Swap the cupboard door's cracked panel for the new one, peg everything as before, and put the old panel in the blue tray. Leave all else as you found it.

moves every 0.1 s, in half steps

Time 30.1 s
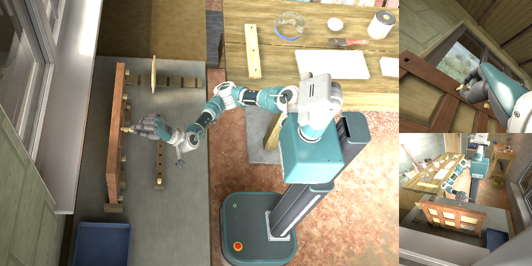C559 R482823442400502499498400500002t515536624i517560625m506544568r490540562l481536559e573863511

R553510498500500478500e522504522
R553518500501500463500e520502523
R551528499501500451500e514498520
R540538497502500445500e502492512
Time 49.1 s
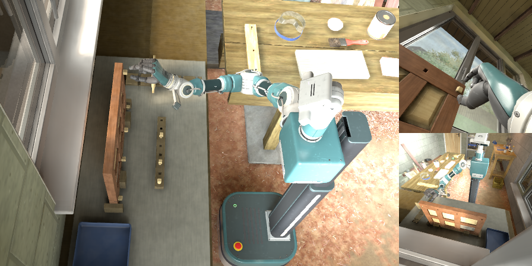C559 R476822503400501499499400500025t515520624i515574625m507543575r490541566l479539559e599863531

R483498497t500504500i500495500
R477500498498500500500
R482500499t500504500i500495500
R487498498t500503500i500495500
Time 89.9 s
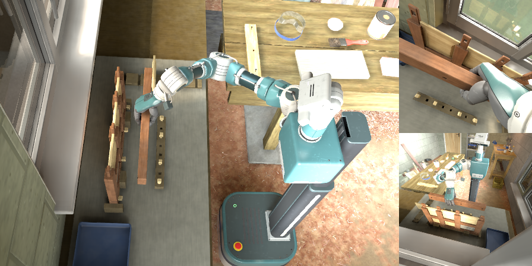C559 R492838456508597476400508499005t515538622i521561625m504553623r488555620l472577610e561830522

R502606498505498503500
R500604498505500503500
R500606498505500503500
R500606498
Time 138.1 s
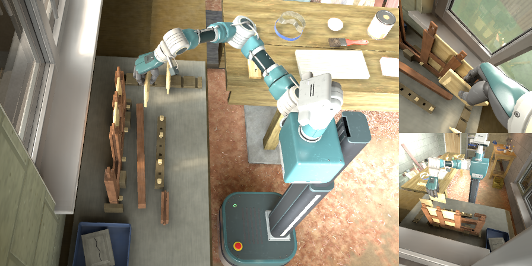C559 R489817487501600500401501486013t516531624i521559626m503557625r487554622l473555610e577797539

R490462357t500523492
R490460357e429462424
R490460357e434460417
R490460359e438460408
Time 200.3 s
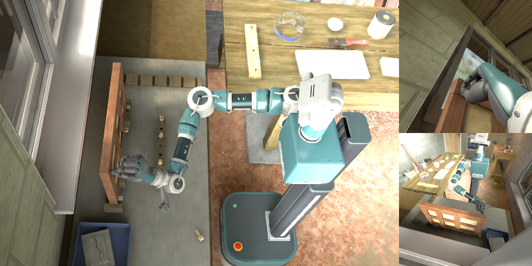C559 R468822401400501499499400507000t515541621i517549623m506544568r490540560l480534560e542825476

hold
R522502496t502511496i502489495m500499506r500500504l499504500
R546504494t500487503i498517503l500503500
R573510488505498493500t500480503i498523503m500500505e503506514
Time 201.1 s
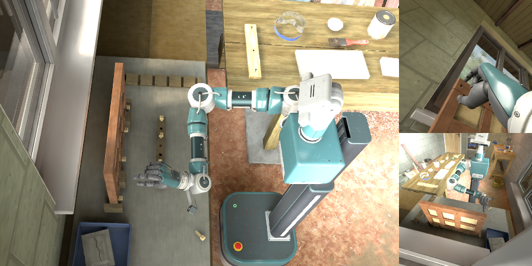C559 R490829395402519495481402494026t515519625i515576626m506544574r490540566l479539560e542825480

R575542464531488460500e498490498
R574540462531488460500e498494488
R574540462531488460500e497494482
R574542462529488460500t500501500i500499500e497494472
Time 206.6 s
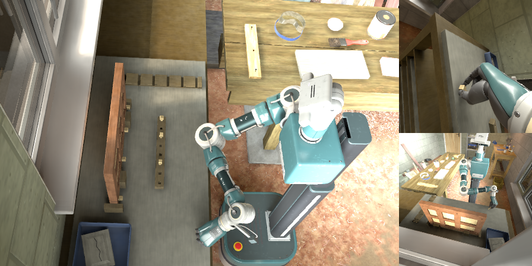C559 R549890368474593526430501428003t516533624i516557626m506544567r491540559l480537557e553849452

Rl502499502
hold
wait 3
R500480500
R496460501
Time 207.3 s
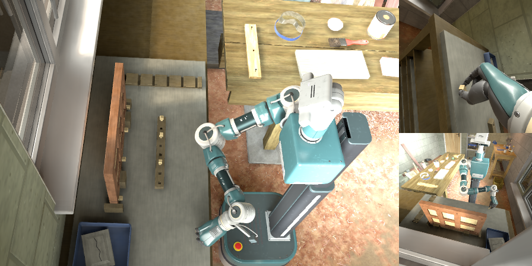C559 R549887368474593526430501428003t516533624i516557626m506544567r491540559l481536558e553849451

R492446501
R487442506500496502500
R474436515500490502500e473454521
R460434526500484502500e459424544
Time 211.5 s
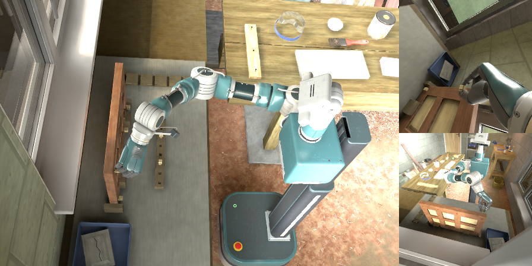C559 R478819401457590501499500400003t516533624i516557626m506544567r491540559l481536558e541806484

hold
hold
R502500498
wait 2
R498502498
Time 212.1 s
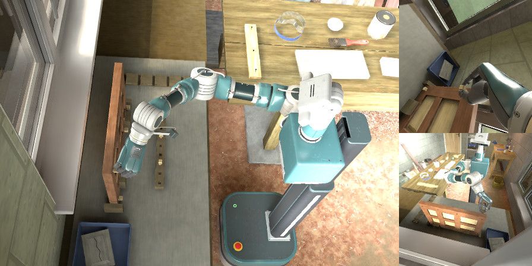C559 R477819400457590501499500400003t516533624i516557626m506544567r491540559l481536558e541806483

R493502497
R491502498
R491500498
hold
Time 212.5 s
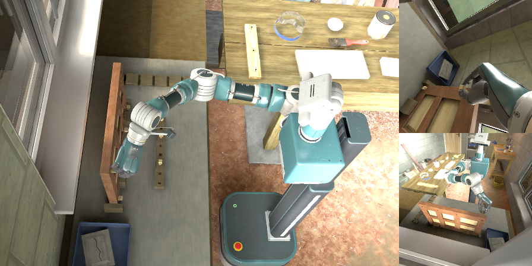C559 R475820401457590501499500400003t516533624i516557626m506544567r491540559l481536558e541806482

hold
hold
R496498499500500498500
R489498498
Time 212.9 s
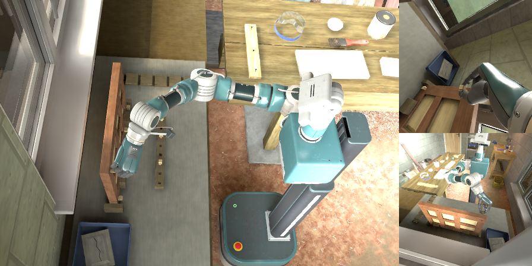C559 R474820401457590500499500400003t516533624i516557626m506544567r491540559l481536558e541806481

R481498497500500498500
R475498499502500498500
R469498500502500498500
R469500500
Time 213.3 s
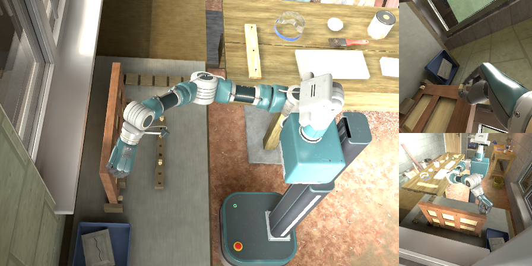C559 R470819400459591501499500400003t517533624i516557626m506544567r491540559l481536558e540804476

R474500501500502498500
R482500499
R488500500
R494500499500500502500
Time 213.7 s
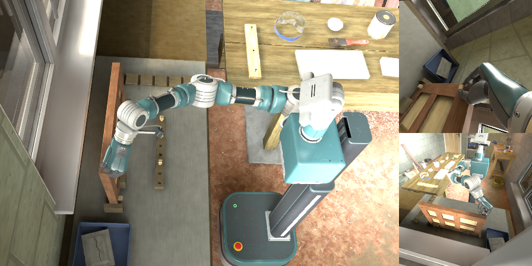C559 R467819400461592501499500400003t517533624i516557625m506544566r491540559l481536558e540803473

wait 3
R494500501t501515495i503485494l500499501
R496500501t500501500i500499500l500501500
Rt500499500i500501500l500501500
Rt499499500i499502500l501500500
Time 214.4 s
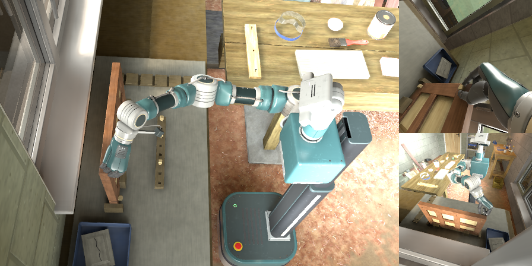C559 R467819400460592500499500400006t518530625i517557626m506544566r491540558l480536558e540803473

Rt500499500i499503500
Rt500498499i499504500l501500500
Rt499493499i498512500m500500502r500500502l500501500
Rt498487499i498520500m500501504
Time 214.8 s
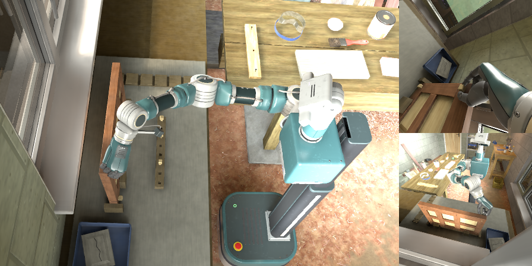C559 R467819400461592501499500400011t517526624i517560624m506544567r491540559l480536558e540803473

R502500500i497523500r499501504l499501500
R506500499t497491500i497522500m500501503r499500504
R510502498i498509500m500499504r500499503l500501500
R518498499t496496501i500496501r500500502l500501500e501498514
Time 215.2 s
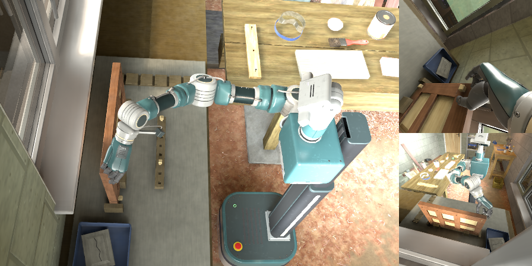C559 R468820400460592501499500400033t516516624i514582625m506544573r490540563l479537558e540804474

R526498499t497498500i501492501r500500502
R537498501500502500500t498500500m500500501l500501501
R556506506497512496500t499502500r500500502
R572514513495524495500t501504500l500501501
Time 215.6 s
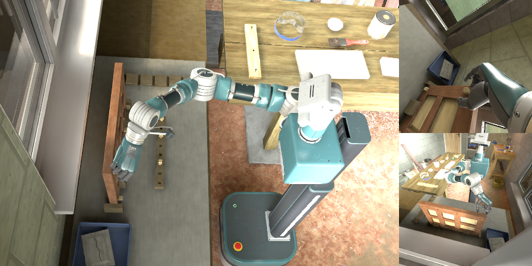C559 R477820402461592502493499400029t513516624i515575625m506543574r490540566l479538559e541805482

R575524523493536493500
R567532530490544490500t501503500
R549544536488548490500
R534550540488550490500e519524556
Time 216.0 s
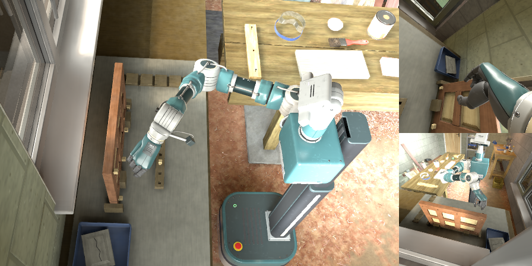C559 R489828409468595506461493408026t514519624i515575625m506543574r490540566l479539560e544811497

R527556544488550490500
R525554546488550490500
R525556546490550490500
R525554546490550490500
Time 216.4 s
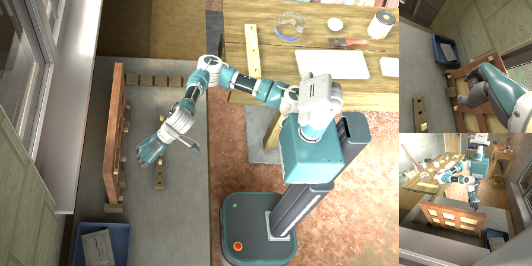C559 R495840420478597508430490429026t514519624i515575625m506543574r490540566l479539560e549817507

R525554546488550490500
R523554547488550492500
R523556547490550492500
R525556546490550490500
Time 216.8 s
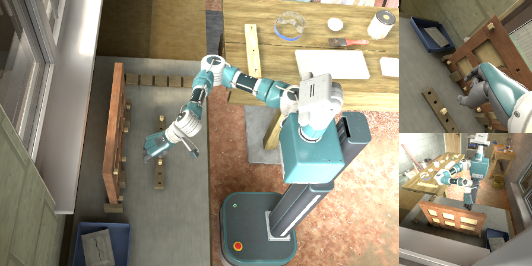C559 R500852430487599507409490460026t514519624i515575625m506544574r490540566l479539560e553824513

R525556546488548490500e523528526
R523556547488548492500e523524524
R520564541492542489500
R516572532494534489500
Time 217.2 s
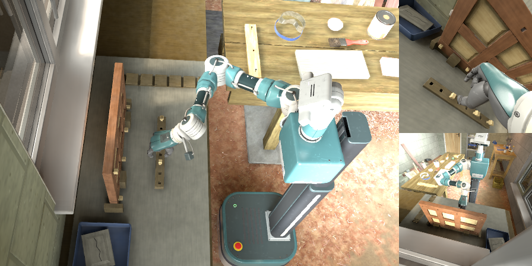C559 R504866440496600502400496493026t514519624i515575625m506544574r490540566l479539560e558830518

R510564519496520491500
R505546507499508492500
R502526500501502496500
R501516496
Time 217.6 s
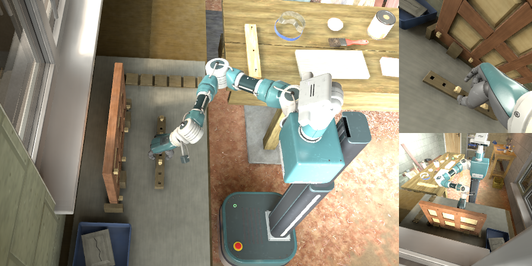C559 R505875441500600501400500499026t514519624i515575625m506544574r490540566l479539560e560836518

R501506496500500500500
hold
R502498500
hold
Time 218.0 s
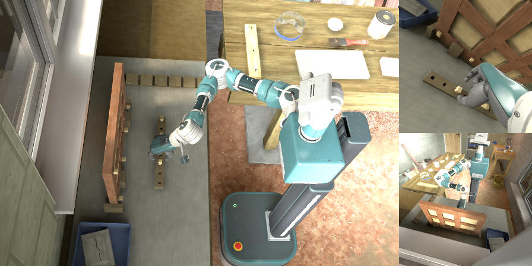C559 R505875441500600501400500499026t514519624i515575625m506544574r490540566l479539560e560836518

hold
hold
R504510497t500504500i500495500
R504520497
R502522500500500498500t500504500i500495500
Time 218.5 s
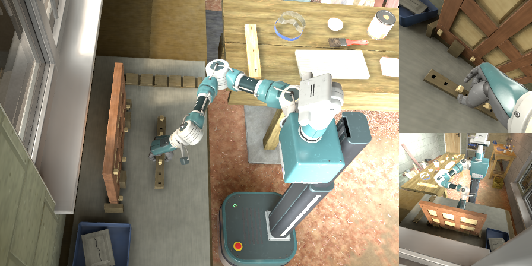C559 R505878441501600501400501499021t515522624i515571625m506543574r490540566l479539560e561837518

R502520500t500504500i500495500
R502516500t500504500i500495500
R502510498t500504500i500495500
Rt500504500i500494500
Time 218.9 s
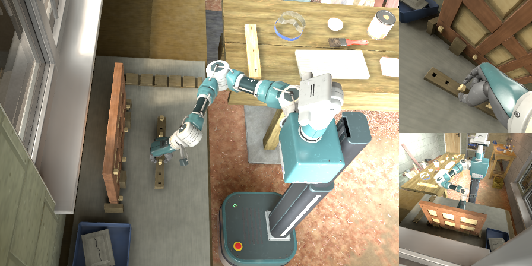C559 R505881441501600501400501499013t515526624i515566626m506544574r490540566l479539560e561839518

Rt500504500i500494500
Rt500504500i500494500
Rt500504500i501494500
Rt500504500i501494500
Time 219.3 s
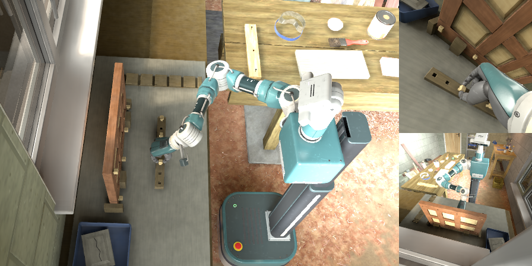C559 R505881441501600501400501499006t515530625i516559626m506544574r490540566l479539560e561839518

Rt500501500i500498500
Rt501511497i502488496m500500499r500500499l500500499
Rt502521492i504479490m500500497r500500497l501500497
Rt503528488i505473486
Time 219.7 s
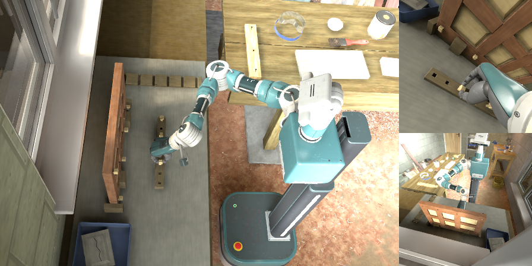C559 R505881441501600501400501499003t515533624i519558626m506544572r490540564l479539558e561839518

Rm500500497r500500497l501501497
Ri503471486m500500497r500500497l501500497
Rt505526489m500500497r500500497
Ri505472486l502498501
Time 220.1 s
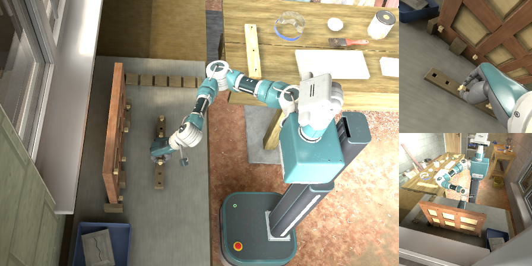C559 R505881441501600500400501499003t514533624i516558626m506544569r490540561l480539555e561839518

hold
Rm500500499l501499502
Rt504526489l501499503
hold
Rl501498502
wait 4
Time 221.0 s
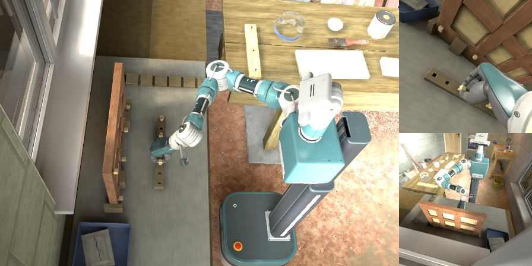C559 R505881441501600500400501499003t515533624i516558626m506544568r491540560l481535559e561839518

R504482499
R504464499500500502500
R504452497500500510500
R506446497500500520500e500480510
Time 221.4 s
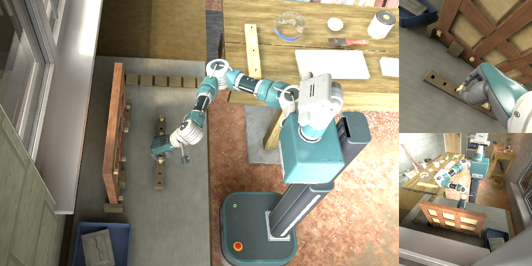C559 R505875441498600500400498499003t515533624i516557625m506544568r491540560l481535559e561837519

R504436499500500535500e505480515
R502428500501500547500e510488519
R496430499500500553500e511496516
R489436498500500553500e511502514
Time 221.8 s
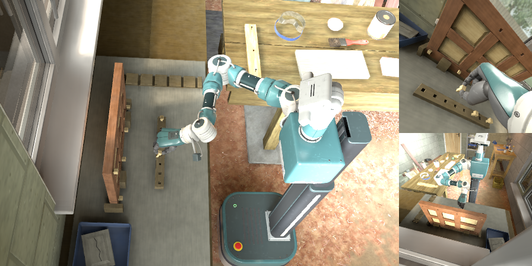C559 R504861442468595500405468499003t515533624i516557625m506544568r491540560l481535559e562834522

R484438499500500555500e510504510
R483440497498500555500e510506510
R483442497498500555500
R481442497500500555500
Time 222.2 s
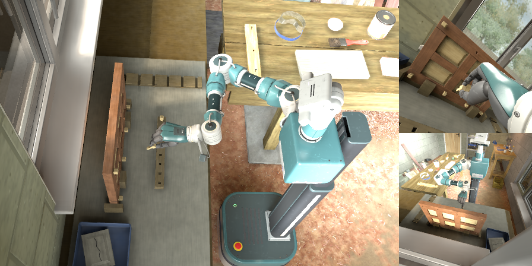C559 R499847442433574500426433500003t515533624i516557625m506544568r491540560l481535559e564835524

R480442500500500555500
R480444500498500555500e507508503
R480444500498500555500e504508501
R475444499500500555500e499508496
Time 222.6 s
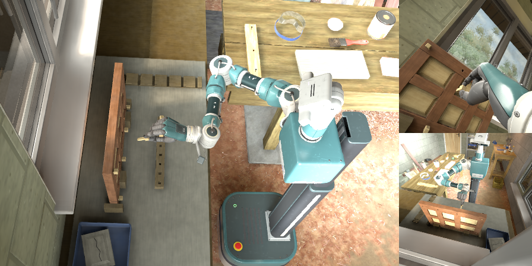C559 R493834442409542499458409500003t515533624i516557625m506544568r491540560l481535559e565837524

R469450498500500553500e494508489
R461458497499500549500e489506484
R461470497499500539500
R465480496501500526500
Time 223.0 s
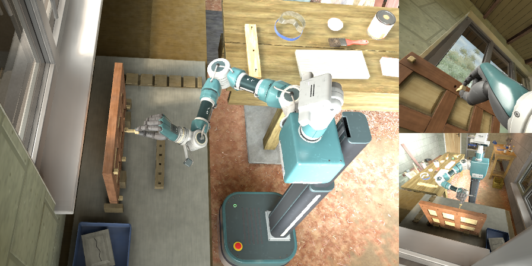C559 R485824442400509499491400500003t515533624i516557625m506544568r491540560l481535559e563839520

R475488497501500516500
R486492499500500510500
R496496499
hold
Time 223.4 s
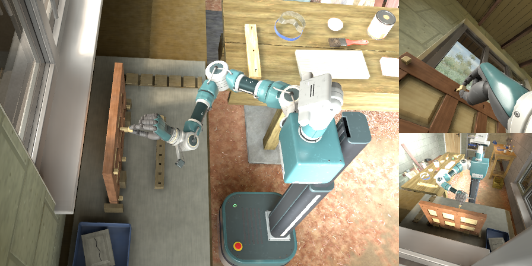C559 R480822442400501499499400500003t515533624i516557625m506544568r491540560l481535559e561839518

hold
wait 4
R498496498496498501500
R494496499492496500500
R490496500
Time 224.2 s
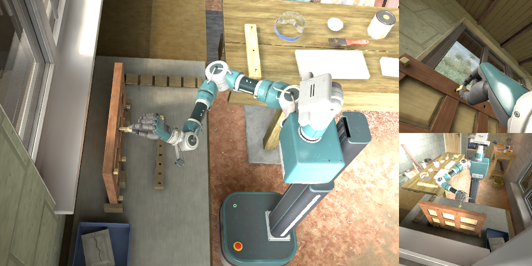C559 R480821442400501498499400503003t515533624i516557625m506544568r491540560l481535559e561839518

R490498500498498498500
R489498498
R491498498
hold
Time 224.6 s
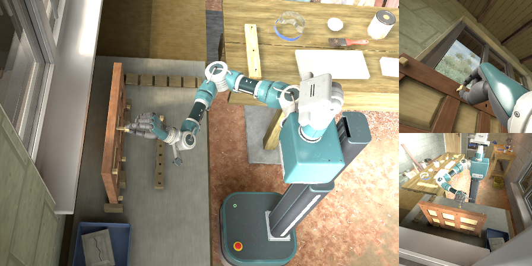C559 R477821442400502497498400504003t515533624i516557625m506544568r491540560l481535559e561839517

hold
hold
R501498496
R499500496
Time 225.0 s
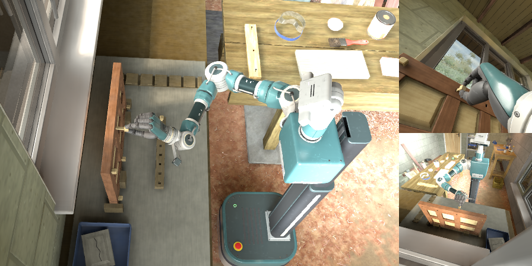C559 R477821442400502497498400504003t515533624i516557625m506544568r491540560l481535559e561839517

hold
hold
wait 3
R498498498
R492498500
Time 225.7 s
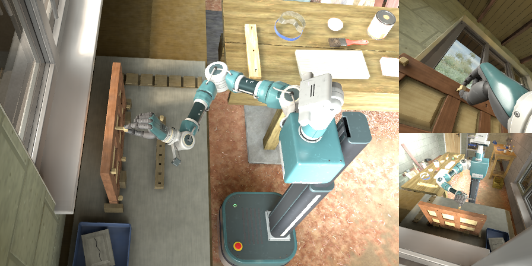C559 R476821442400502497498400504003t515533624i516557625m506544568r491540560l481535559e561839517

R490498500500500498500
R491498498
R493498497
hold
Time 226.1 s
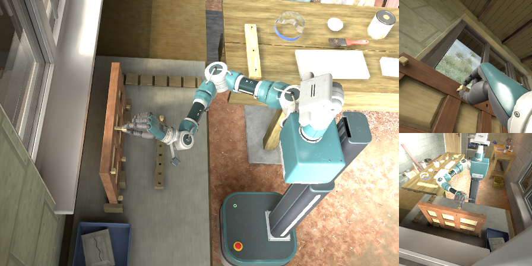C559 R475821442400503497497400505003t515533624i516557625m506544568r491540560l481535559e560839517

hold
R484500499e493490497
R471498499500500498500
R465498498
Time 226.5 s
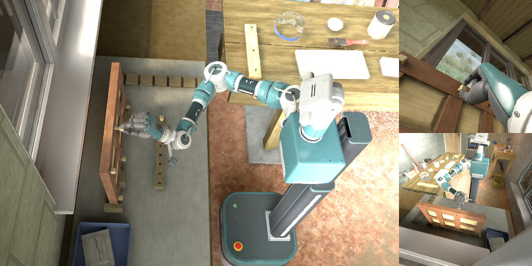C559 R472821442400503496496400505003t514533624i516557625m506544568r491540560l481535559e559838516

R467500498
R473500499
R479498498
R487498498
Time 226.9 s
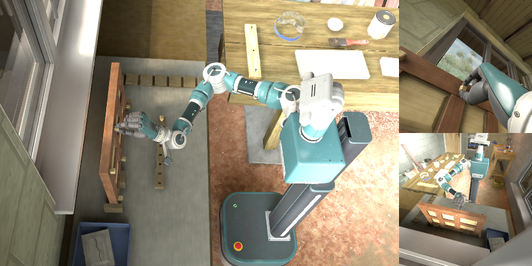C559 R468821442400504497496400505003t514533624i516557625m506544568r491540560l481535559e558838514

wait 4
Rt502514496i502485495l500500501
Rt501500500i500499500l500501500
R494500499t500499500i500501500l501500500
Rt500499500i500502500l501500500
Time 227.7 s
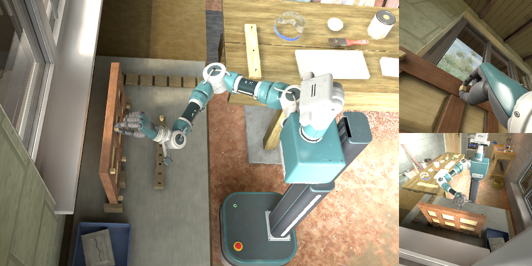C559 R468821442400503496496400505006t514530624i516557625m506544568r491540560l480536559e558838514

Rt500499500i500503500
Rt500498500i499503500
Rt501491500i499512500m500500502r500500502l500501500
Rt501484500i499520500l499502501
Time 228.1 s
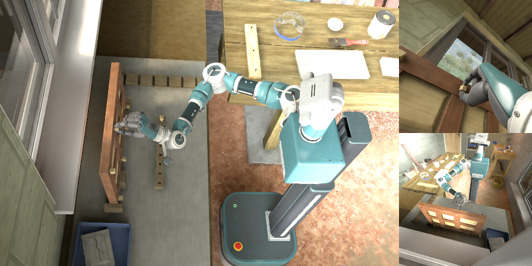C559 R468821442400504496496400505007t514530623i516560625m506544568r491540561l480536559e558838514

R500500498t501482501i499521500m500501503l499503501
R506498499i499519500m500500502r500500502
R510502498t501487501i500505500m500499504
R516504497t500489501i500496501r500500502l500501500
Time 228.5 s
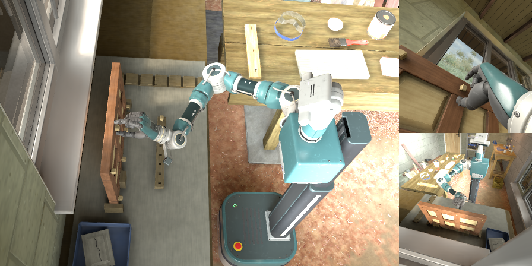C559 R468821442400504497496400505034t515513624i515581625m506543572r491540563l479538560e558838514

R528498499500500500500i500493501m500500503r500500502
R542498498500500498500t500499500e512496518
R564504494501498486500t500506500i500497500r499500502
R577514490502498469500t500508500
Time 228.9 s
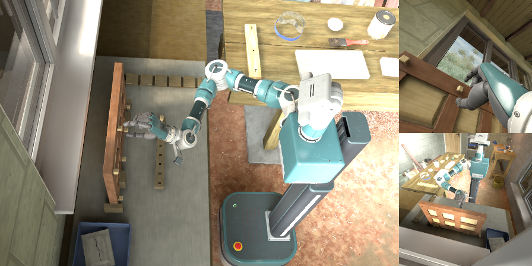C559 R479822441401512496488401504031t515514624i515575626m506544574r490540566l479539560e561838518

R571528501502500457500t500507500
R556538516503500451500e526484542
R538546531504498446500e529472545
R528550540504498446500e531468547
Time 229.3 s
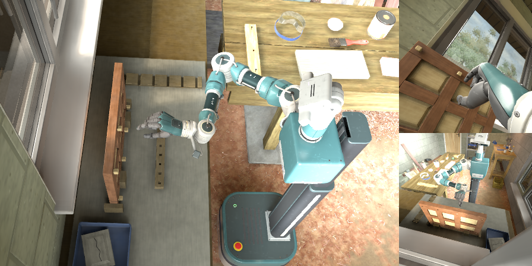C559 R490832446412547496453412502026t515519624i515574626m506544574r490540566l479539560e566835526

R525552544504500446500e531464545
R525552544504500446500
R525552544502500447500
R522554543502500445500
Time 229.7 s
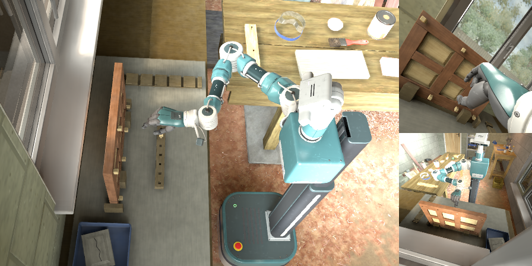C559 R496845456436577497423436501026t515519624i515574626m506544574r490540566l479539560e573828535

R523554545504500444500
R523556545504500446500
R521556545504500446500
R520558543504500446500e513472514
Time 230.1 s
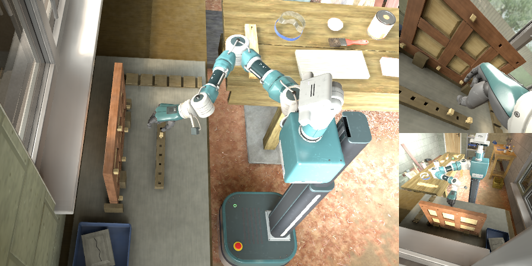C559 R501858466471596499404471500026t515519624i515574626m506544574r490540566l479539560e578823540

R519564537503500451500e507486507
R516570532502500457500e505500503
R510566519500500469500e500508498
R503550507501500484500
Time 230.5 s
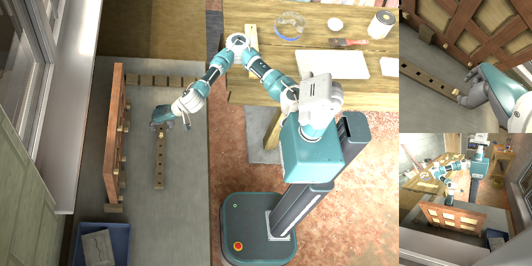C559 R505872472498600500400498499026t515519624i515574626m506544574r490540566l479539560e579822541

R504532499500500492500
R504518497
hold
hold
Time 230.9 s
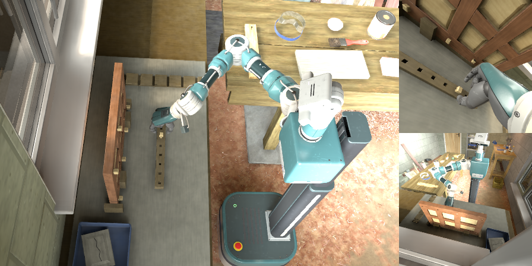C559 R505876472500600500400500499026t515519624i515574626m506544574r490540566l479539560e578823540

hold
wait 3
R502508498t500502500i500496500
R502518500t500504500i500494500
R504524499i500494500
